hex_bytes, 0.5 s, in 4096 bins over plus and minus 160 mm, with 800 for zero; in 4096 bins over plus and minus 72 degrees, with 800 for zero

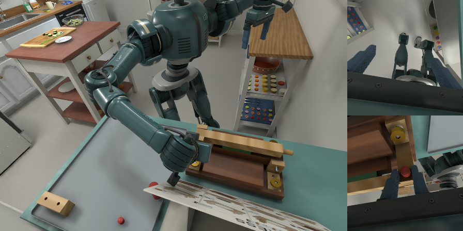R 28 474 329, 23 76 61, -94 1 35, 26. L 306 327 735, 0 100 0, -81 0 -59, 110. Base. Camera 613, -7 70 71, 100 10 0

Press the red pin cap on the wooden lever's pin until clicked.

7B67FB71986B85788AADB800800800800800800000800800800
